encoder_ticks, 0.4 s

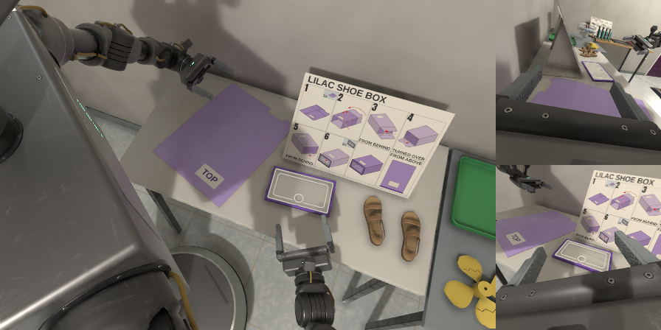R joints -5 9 8 81 -67 6 153, 435 -124 929, 51 85 -14, 83 -44 33, 110. L joints 32 38 -70 21 0 88 -139, 512 405 920, 42 -90 -7, -91 -42 -1, 110. Torso joints 945. Base. Camera 173 -288 1798, 25 39 -88, 83 -55 -1
1994,2155,2135,2974,1286,2119,3789,110,2408,2479,1253,2289,2045,3051,468,110,945,0,0,2048

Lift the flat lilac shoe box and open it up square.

1996,2154,2133,2970,1288,2118,3788,110,2416,2460,1249,2245,2045,3075,469,110,945,-97,2,2019
